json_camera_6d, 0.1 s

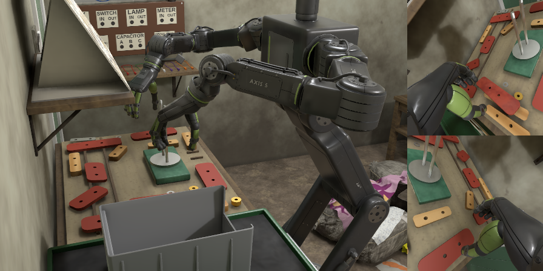R -194 -84 1490, 1 92 40, -60 32 -73, 78, tips 14 0 124, 21 94 126, 4 93 125, -13 94 121, -28 93 108. L -61 20 1079, 1 92 40, 95 11 -29, 53, tips 15 -13 124, 21 -81 125, 4 -81 125, -13 -82 122, -27 -84 110. Base. Camera 630, -1 -92 -40
{"right": {"position": [-0.194, -0.084, 1.490], "rotation": [0.796, 0.234, -0.557, -0.605, 0.322, -0.728], "gripper": 0.078, "thumb": [0.014, 0.000, 0.124], "index": [0.021, 0.094, 0.126], "middle": [0.004, 0.093, 0.125], "ring": [-0.013, 0.094, 0.121], "little": [-0.028, 0.093, 0.108]}, "left": {"position": [-0.061, 0.020, 1.079], "rotation": [0.307, -0.382, 0.872, 0.952, 0.111, -0.287], "gripper": 0.053, "thumb": [0.015, -0.013, 0.124], "index": [0.021, -0.081, 0.125], "middle": [0.004, -0.081, 0.125], "ring": [-0.013, -0.082, 0.122], "little": [-0.027, -0.084, 0.110]}, "base": [0.000, 0.000, 0.000]}

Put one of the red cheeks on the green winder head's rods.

{"right": {"position": [-0.194, -0.084, 1.491], "rotation": [0.796, 0.234, -0.558, -0.605, 0.322, -0.728], "gripper": 0.078, "thumb": [0.015, 0.000, 0.124], "index": [0.021, 0.093, 0.126], "middle": [0.004, 0.094, 0.125], "ring": [-0.013, 0.094, 0.121], "little": [-0.028, 0.093, 0.108]}, "left": {"position": [-0.062, 0.021, 1.081], "rotation": [0.323, -0.380, 0.866, 0.946, 0.117, -0.302], "gripper": 0.056, "thumb": [0.015, -0.009, 0.124], "index": [0.021, -0.085, 0.125], "middle": [0.004, -0.085, 0.125], "ring": [-0.013, -0.085, 0.122], "little": [-0.027, -0.087, 0.109]}, "base": [0.000, 0.000, 0.000]}
